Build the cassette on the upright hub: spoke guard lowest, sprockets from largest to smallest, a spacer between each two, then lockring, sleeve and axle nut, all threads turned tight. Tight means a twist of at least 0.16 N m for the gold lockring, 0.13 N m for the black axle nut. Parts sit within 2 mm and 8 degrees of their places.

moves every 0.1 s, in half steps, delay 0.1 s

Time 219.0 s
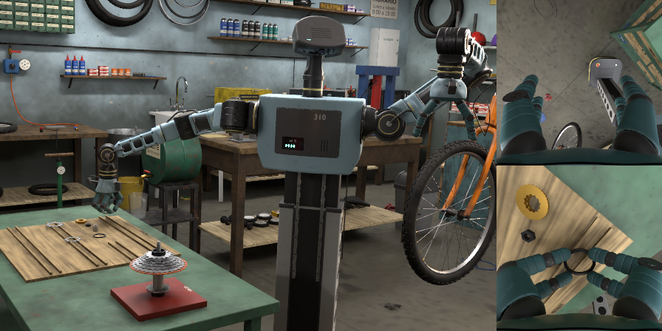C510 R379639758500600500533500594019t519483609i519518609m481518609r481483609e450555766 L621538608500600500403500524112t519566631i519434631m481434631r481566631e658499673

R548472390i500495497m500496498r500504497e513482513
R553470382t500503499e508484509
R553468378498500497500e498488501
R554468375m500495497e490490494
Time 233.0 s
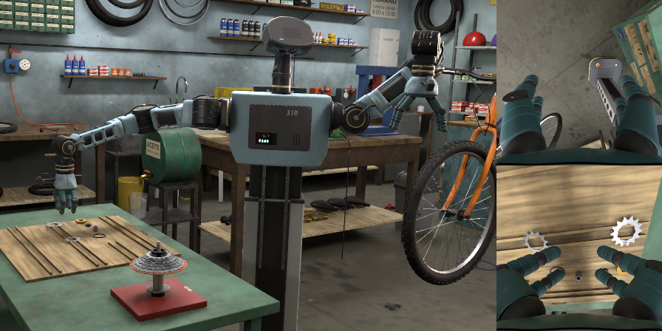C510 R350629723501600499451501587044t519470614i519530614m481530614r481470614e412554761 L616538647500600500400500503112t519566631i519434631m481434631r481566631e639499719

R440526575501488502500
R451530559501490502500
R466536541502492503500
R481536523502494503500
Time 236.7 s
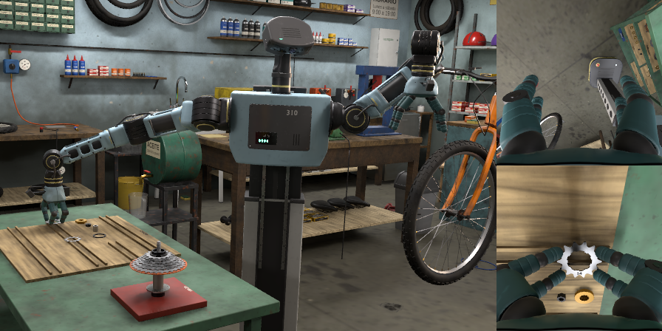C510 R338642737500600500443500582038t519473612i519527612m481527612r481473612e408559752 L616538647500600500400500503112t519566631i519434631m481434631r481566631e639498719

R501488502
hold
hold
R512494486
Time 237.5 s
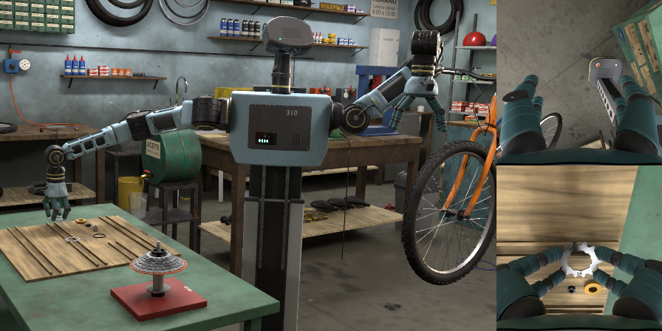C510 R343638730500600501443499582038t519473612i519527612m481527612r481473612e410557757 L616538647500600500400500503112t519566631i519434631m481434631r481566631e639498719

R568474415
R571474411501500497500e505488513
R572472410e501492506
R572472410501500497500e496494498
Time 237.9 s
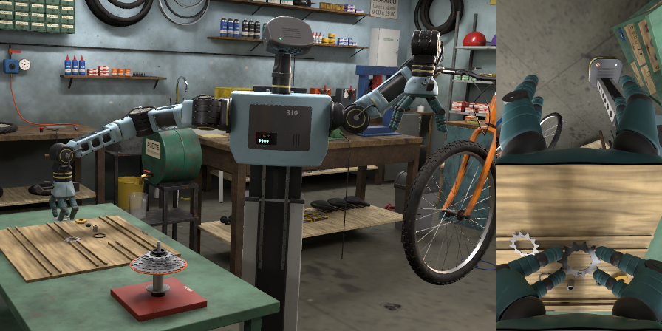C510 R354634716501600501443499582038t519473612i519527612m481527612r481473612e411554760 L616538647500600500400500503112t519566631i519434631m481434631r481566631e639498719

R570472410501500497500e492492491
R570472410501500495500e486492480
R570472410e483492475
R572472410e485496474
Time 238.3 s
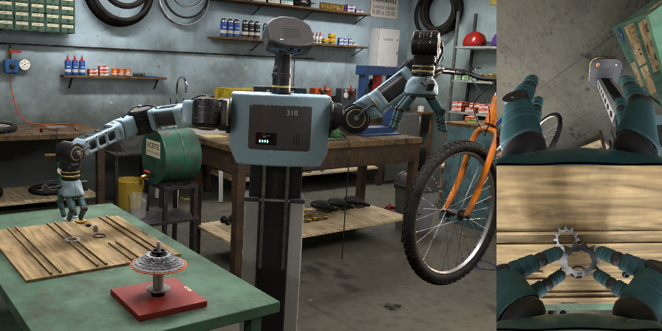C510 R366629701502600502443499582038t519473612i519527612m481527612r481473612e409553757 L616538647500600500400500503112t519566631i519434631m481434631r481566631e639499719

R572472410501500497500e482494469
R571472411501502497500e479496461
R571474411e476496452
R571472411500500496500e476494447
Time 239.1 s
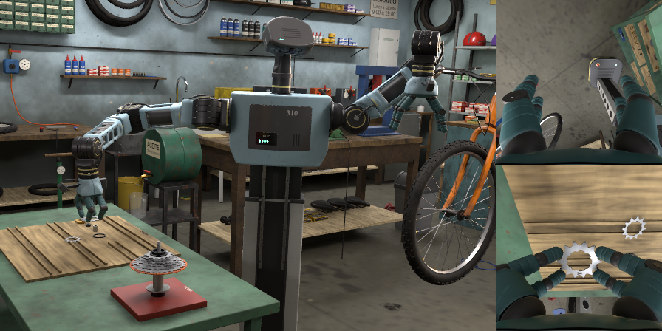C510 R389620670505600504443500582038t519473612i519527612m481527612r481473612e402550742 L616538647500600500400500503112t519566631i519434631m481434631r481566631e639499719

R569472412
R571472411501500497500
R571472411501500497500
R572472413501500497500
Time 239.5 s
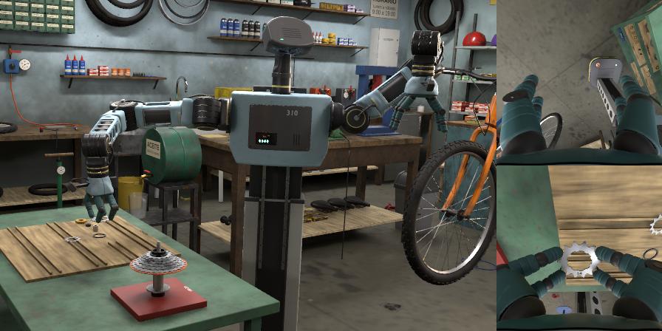C510 R400616655506600505443499582038t519473612i519527612m481527612r481473612e399546728 L616538647500600500400500503112t519566631i519434631m481434631r481566631e639499719

R570472414501500497500
R570472414501500497500
R569472412
R571472411501500497500
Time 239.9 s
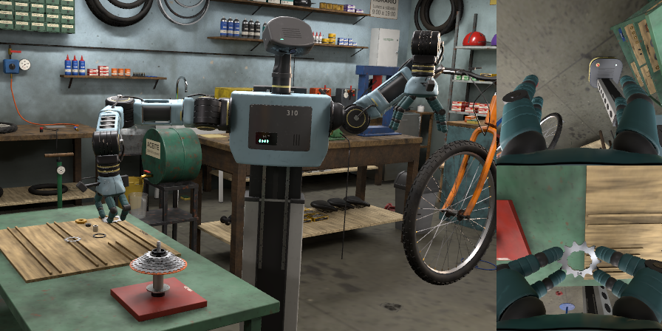C510 R412611640507600506443499582038t519473612i519527612m481527612r481473612e400542712 L616538647500600500400500503112t519566631i519434631m481434631r481566631e639499719

R571472411e526472403
R571472411500500496500e533468403
R571474411
R569478412
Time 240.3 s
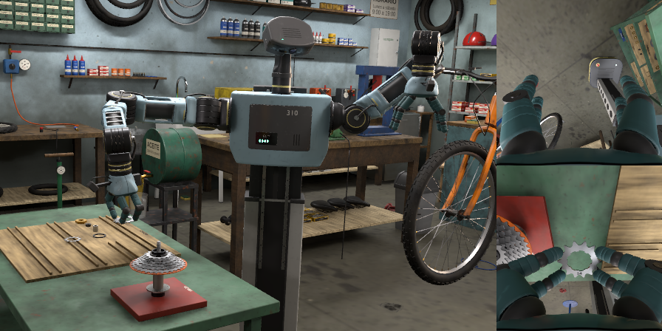C510 R424607625509599507443499582038t519473612i519527612m481527612r481473612e405537695 L616538647500600500400500503112t519566631i519434631m481434631r481566631e639499719

R569482412499500498500
R571488411
R571492411501500497500
R568496415
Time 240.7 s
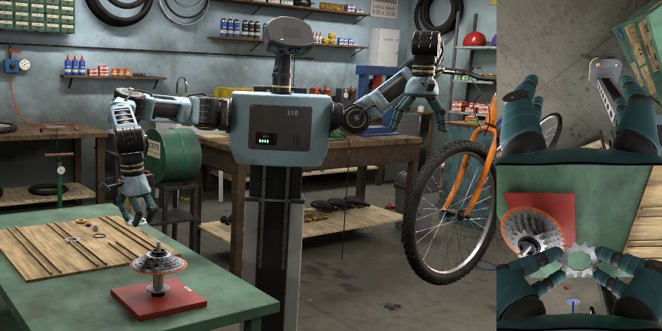C510 R437605608510599508443499582038t519473612i519527612m481527612r481473612e414535679 L616538647500600500400500503112t519566631i519434631m481434631r481566631e639499719

R563498423
R555506432
R546516445499502498500
R532534460
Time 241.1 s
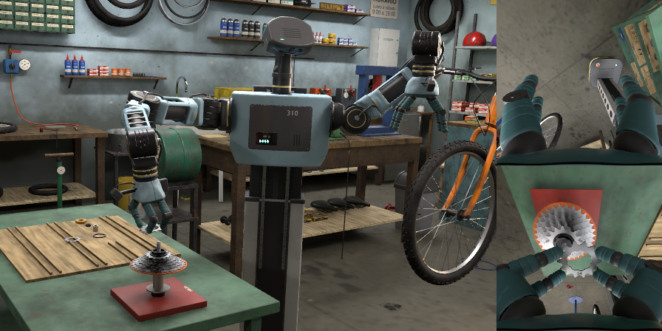C510 R445606597511599509443499582038t519473612i519527612m481527612r481473612e427537667 L617538647500600500400500503112t519566631i519434631m481434631r481566631e639499719

R521546473
R508552486
R502546496
R498530501
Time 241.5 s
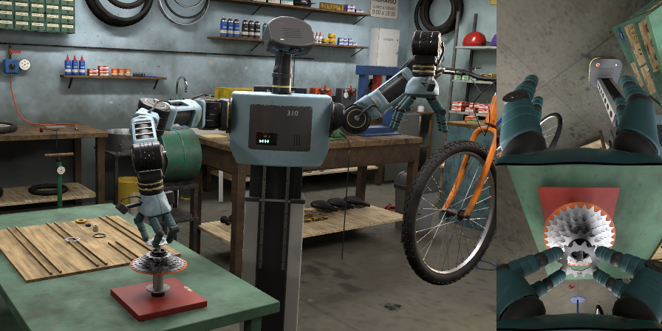C510 R448614594511599509444499583038t519473612i519527612m481527612r481473612e432542663 L617538647500600500400500503112t519566631i519434631m481434631r481566631e639499719

R499514503
hold
hold
hold
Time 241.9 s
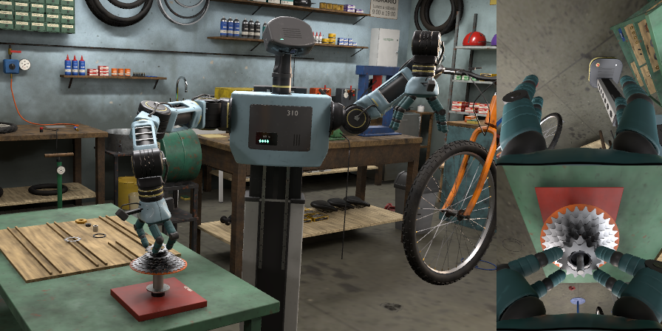C510 R448615594511599508444499583038t519473612i519527612m481527612r481473612e432543663 L617538647500600500400500503112t519566631i519434631m481434631r481566631e639499719

hold
hold
R498498504t500504499i500492496m500492496
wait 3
R501500506499498498500
R502500508
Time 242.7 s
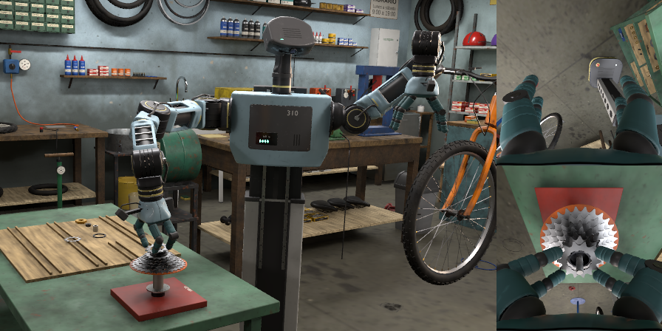C510 R448615594511599508444499583038t519472612i519527612m481527612r481473612e432543663 L617538647500600500400500503112t519566631i519434631m481434631r481566631e639499719

R501504506
R500506504
R499508503
R500506504
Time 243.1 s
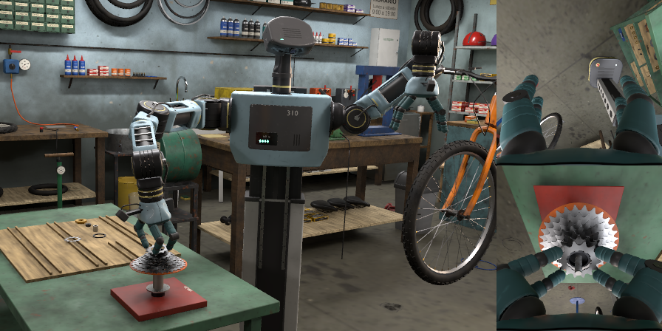C510 R448617594512599508443500582038t519472612i519527612m481527612r481473612e431543664 L616538647500600500400500503112t519566631i519434631m481434631r481566631e639499719

R503504505
R504502507498500501500
R503500505494500506500
R503500505491500512500
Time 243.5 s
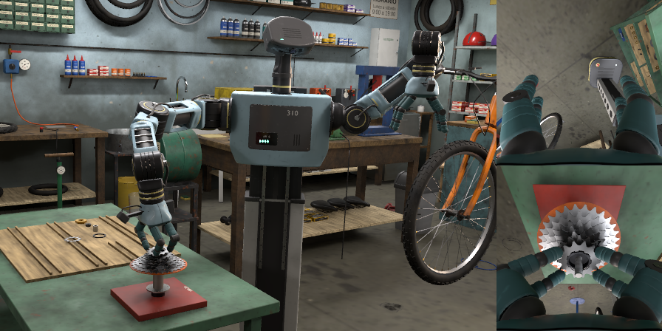C510 R448617594511599507443500582038t519472613i519527612m481527612r481472612e431543664 L616538647500600500400500503112t519566631i519434631m481434631r481566631e639499719

R500502504487500517500
R500502504488500519500
R500500504489500513500
R500500504495500508500
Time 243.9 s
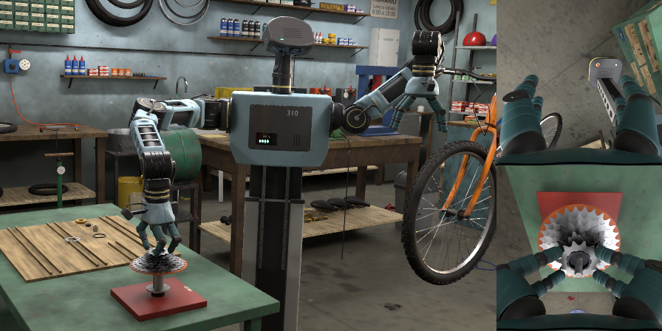C510 R448618594501600500443501582038t519472613i519527612m481526612r481472612e429541666 L617538647500600500400500503112t519566631i519434631m481434631r481566631e639499719

hold
hold
hold
R499500503499500498500
R498502504497500499500t500503499i500495498m500495498r500506497
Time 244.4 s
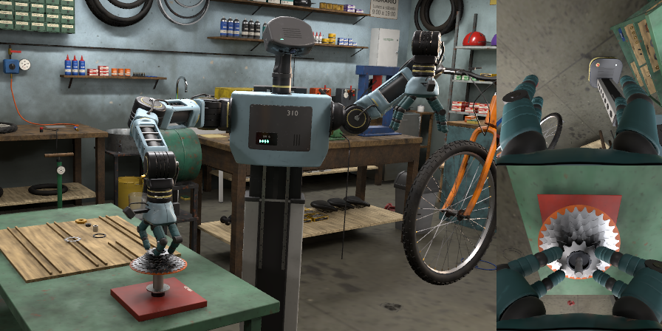C510 R448618594500600500443501582038t519472613i519527612m481526612r481472612e428540666 L616538647500600500400500503112t519566631i519434631m481434631r481566631e639499719

Rt500501499i500498499m500498499r500502499
Rt500500501i500501500m500500501r500500501
Rt500501500i500501500m500501500r500501500
Rt500501500i500500501m500501500r500501500
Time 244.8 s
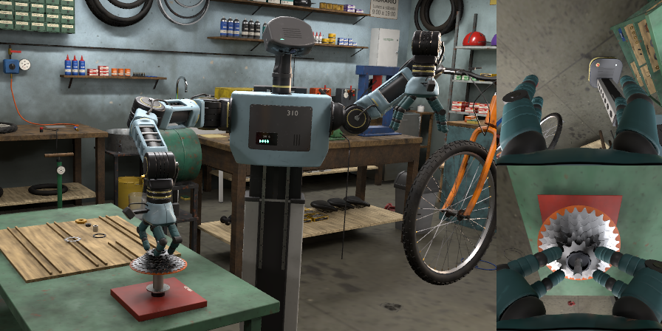C510 R448618595500600499443501582039t519472613i519527612m481527612r481472613e428541666 L617538647500600500400500503112t519566631i519434631m481434631r481566631e639499719

Ri500499500m500500499
hold
hold
R499480503
R499458503t500499500i500501500r500499500e497476507
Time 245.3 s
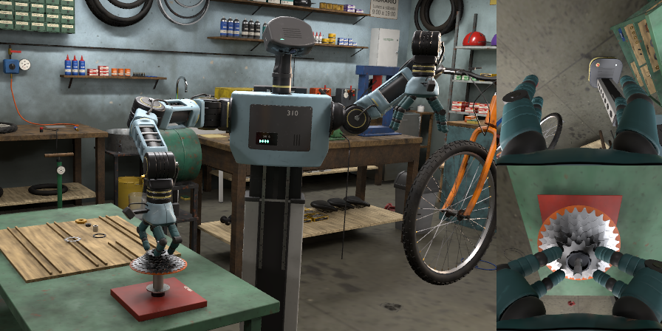C510 R448618595501600499443501582039t519472613i519527612m481527611r481472613e428540666 L617538647500600500400500503112t519566631i519434631m481434631r481566631e639499719

R499436505t500502499i500498499m500497499r500503499e494468506
R496426509t500504498i500495497m500494497r500506497e490466511
R492430518t500505498i500493497m500493497r500507497e485468514
R484438528502502499500t500501498i500500499m500501500r500501498
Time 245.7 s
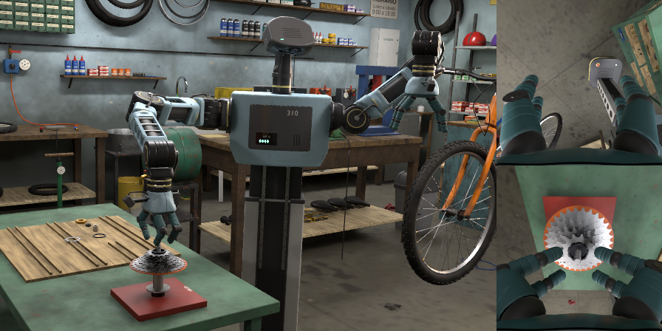C510 R448608595500600498443502582033t519474612i519524610m481523610r481476611e425535668 L617538647500600500400500503112t519566631i519434631m481434631r481566631e639499719

R476456542t500501498i500500499m500500499r500501498
R468470559t500499499i500503500m500504501r500497499
R457486577r500498500
R449496593
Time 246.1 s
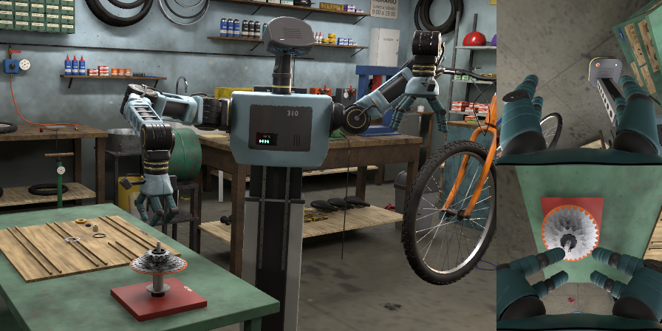C510 R444601602501600498444502583032t519475610i519524609m481523609r481476609e418531676 L617538647500600500400500503112t519566631i519434631m481434631r481566631e639499719

R441504607
R435510618503502501500
R434520623
R432528624
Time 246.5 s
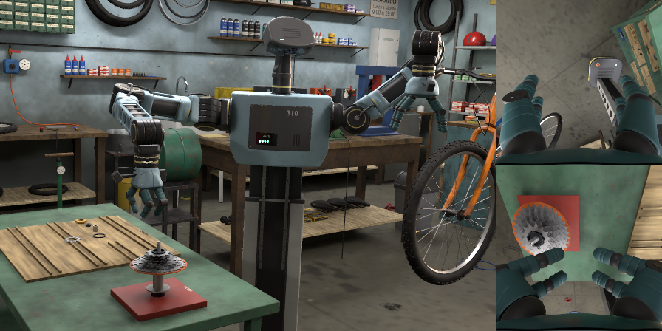C510 R434602620501600498444502583033t519475610i519525609m481525610r481475610e405534694 L616538647500600500400500503112t519566631i519434631m481434631r481566631e639499719

R432536624
R434542623503502501500
R435544622
R435544622
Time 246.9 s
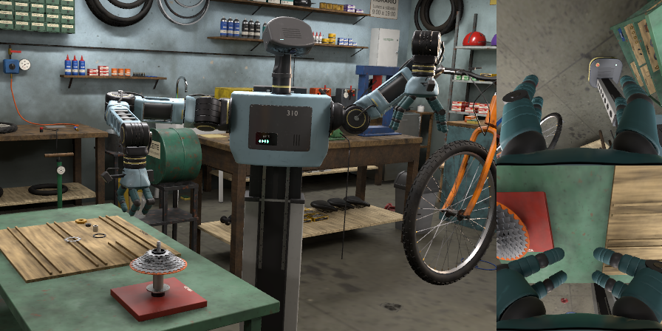C510 R423607640501600498445502584033t519475610i519525609m481525610r481475610e399542716 L616538647500600500400500503112t519566631i519434631m481434631r481566631e639499719

R433544622e506558636
R433544622
R435544622502502499500
R435544622
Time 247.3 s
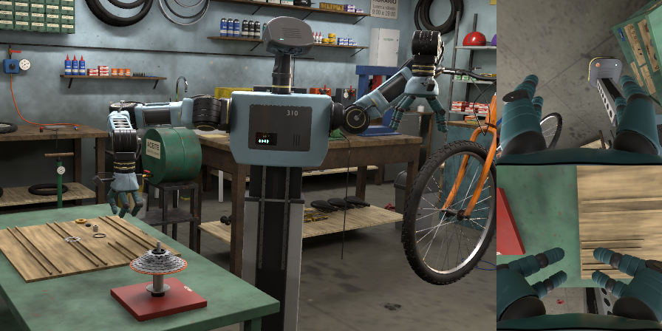C510 R412615659501600498445502584033t519475610i519525609m481525610r481475610e401552738 L616538647500600500400500503112t519566631i519434631m481434631r481566631e639499719

R434544623503502501500e549530617
R433544622e554522610
R433544622e558514601
R434544623501502502500
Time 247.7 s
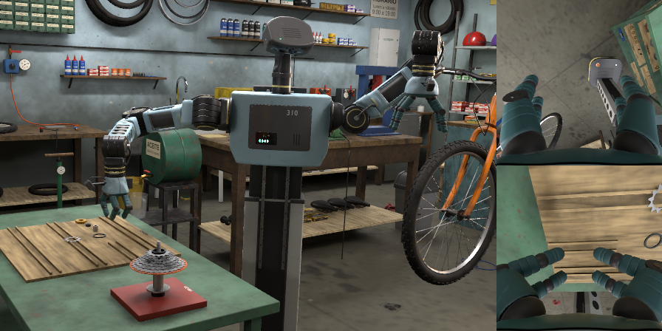C510 R400623682501600499446502584033t519475610i519525609m481525610r481475610e410556757 L616538647500600500400500503112t519566631i519434631m481434631r481566631e639499718

R435544622e548476574
R435544622e535442558
R437540614503502501500e521426539
R441538605e507418519
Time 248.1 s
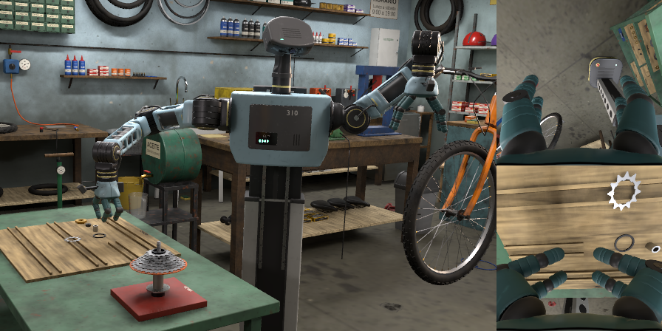C510 R391630699501600499447502585033t519475610i519525609m481525610r481475610e417549768 L616538647500600500400500503112t519566631i519434631m481434631r481566631e639499718

R451538590e500428504
R460540573e496452498
R472542551
R483542531501502502500
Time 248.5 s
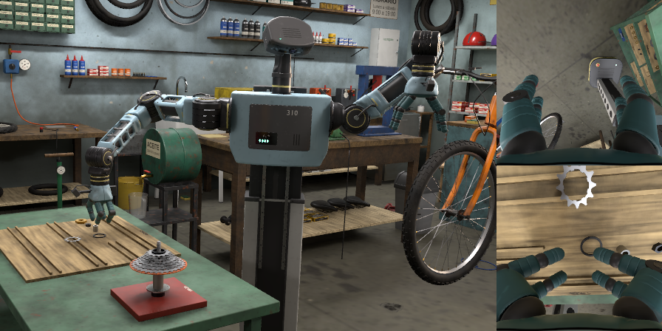C510 R382636714501600500447501585033t519475610i519525609m481525610r481475610e416541768 L616538647500600500400500503112t519566631i519434631m481434631r481566631e639498719

R492530514
hold
hold
hold
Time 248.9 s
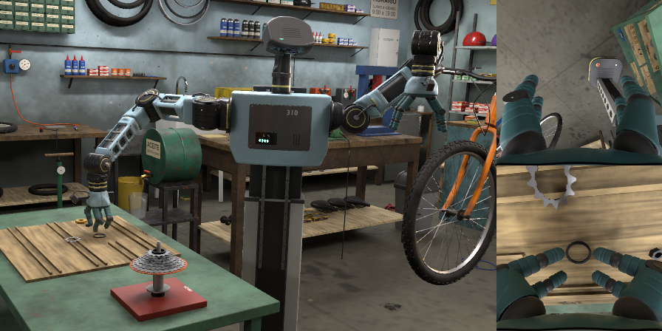C510 R381641717501600500448500586033t519475610i519525609m481525610r481475610e416541767 L616538647500600500400500503112t519566631i519434631m481434631r481566631e639498719

hold
hold
hold
R502500499
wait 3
R503516501
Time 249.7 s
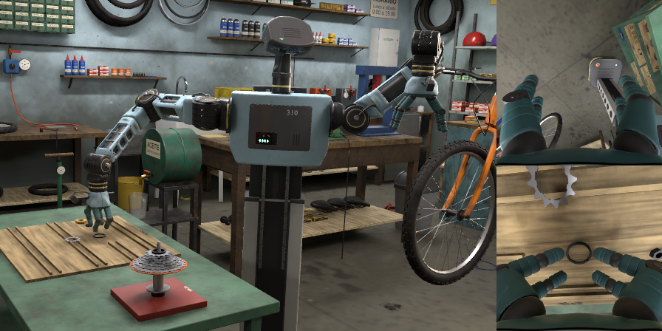C510 R381641716501600500448500586033t519475610i519525609m481525610r481475610e415541767 L616538647500600500400500503112t519566631i519434631m481434631r481566631e639498719

R504532502499502503500
R504540502
R503536501
R501524502500502500500
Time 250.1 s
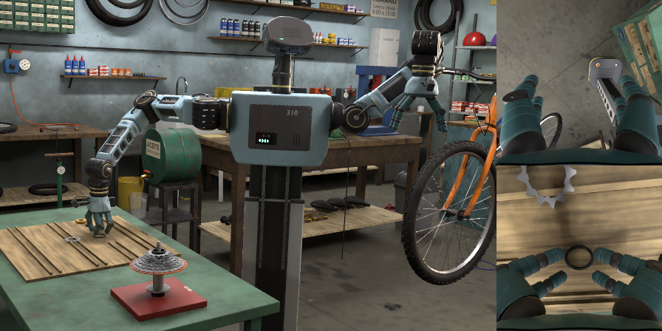C510 R381647717500600500449500586033t519475610i519525609m481525610r481475610e414543765 L616538647500600500400500503112t519566631i519434631m481434631r481566631e639498719

hold
hold
Rt500504499i500495499m500496499r500504499
hold
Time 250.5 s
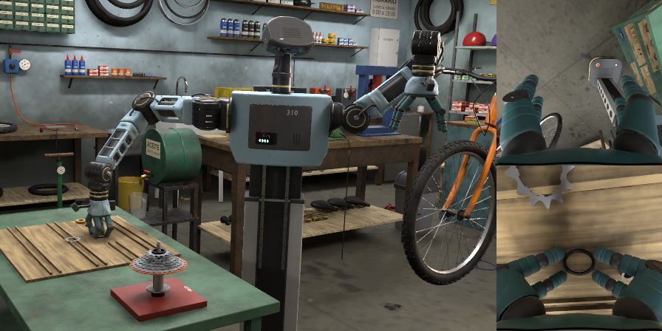C510 R381648717500600500450500586029t519477609i519523609m481524609r481477609e413543765 L616538647500600500400500503112t519566631i519434631m481434631r481566631e639498719

Rt500504500i500495500m500496500r500504500
Rt500505500i500495500m500495500r500505500
Rt500505500i500495500m500495500r500505500
Rt500505500i500495500m500495500r500505500
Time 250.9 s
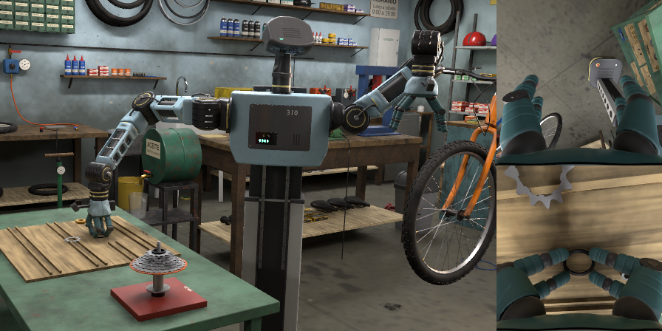C510 R381648717500600500450500586019t519482609i519517609m481519609r481481609e413543765 L616538647500600500400500503112t519566631i519434631m481434631r481566631e639498719

Rt500505500i500495500m500495500r500505500
Rt500501499i500498499m500498499r500502499
Rt500502497i500496496m500495496r500505496
Ri500495496
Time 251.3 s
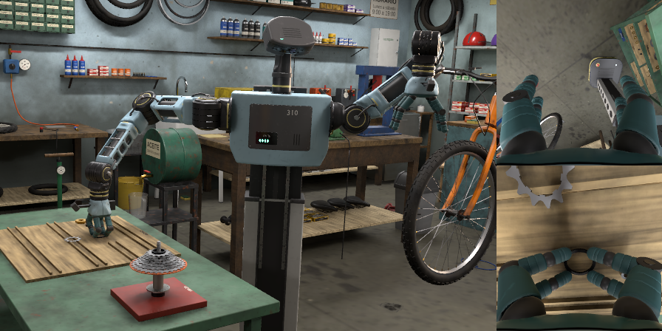C510 R381648717500600500450500586018t519483609i519517610m481518610r481482610e413543765 L616538647500600500400500503112t519566631i519434631m481434631r481566631e639498719

hold
hold
R502498499r500505497
R502494499
R500490500e503502505
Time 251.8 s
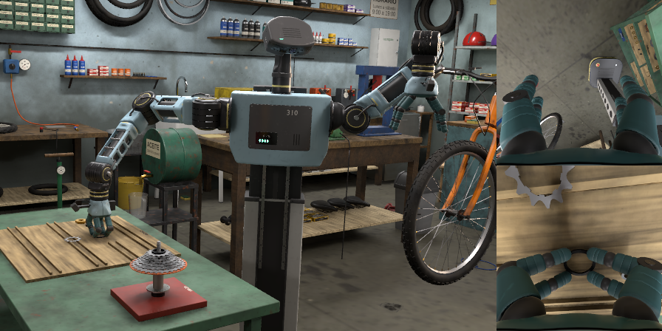C510 R381648717500600500450500586017t519483608i519517609m481518609r481482609e413543765 L616538647500600500400500503112t519566631i519434631m481434631r481566631e639498719

R501484502e507496508
R501478502e509496511
R501472502e507490512
R500472500e511488510
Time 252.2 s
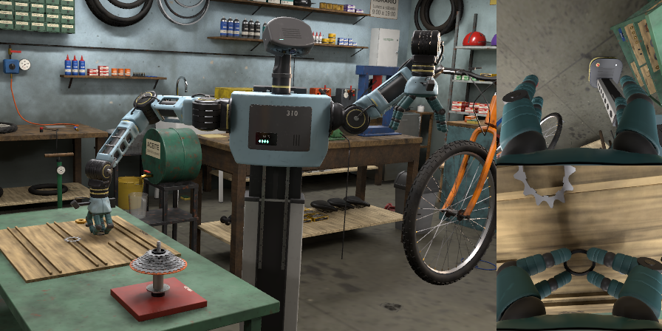C510 R381645717500600500450500586017t519483608i519517609m481518609r481482609e415542766 L616538647500600500400500503112t519566631i519434631m481434631r481566631e639498719

R500480500e507494508
R500488500
hold
R501498502
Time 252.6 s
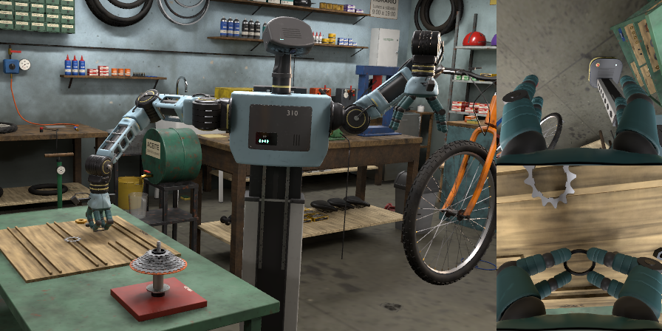C510 R381642717500600500450500586017t519483608i519517609m481518609r481482609e416542767 L616538647500600500400500503112t519566631i519434631m481434631r481566631e639499719

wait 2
R510494485
R520488467
R532478444
R540472427502500499500e480502477
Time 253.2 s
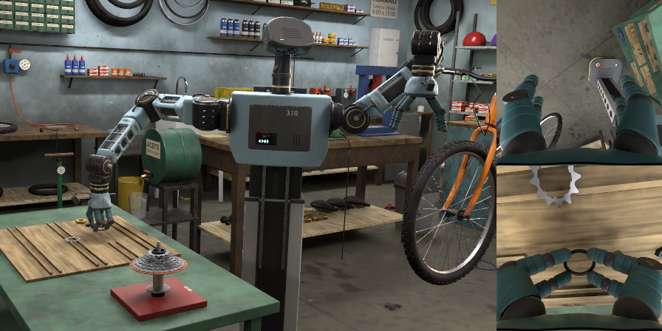C510 R383641714500600500450500586017t519483608i519517609m481518609r481482609e414541766 L616538647500600500400500503112t519566631i519434631m481434631r481566631e639499719

R551464409
R557460396501500497500
R562456389
R563454386501500497500e462512436
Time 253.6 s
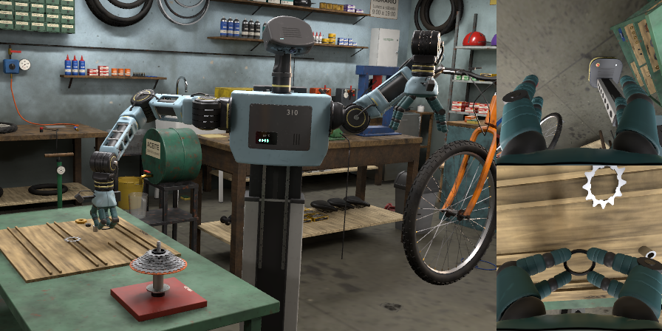C510 R393635696501600501450500586017t519483608i519517609m481518609r481482609e410541759 L616538647500600500400500503112t519566631i519434631m481434631r481566631e639498719

R564454385501500497500e462516427
R564454385t500502500i500496498e463516422
R564454385501500497500e464512412
R565454387e468510403
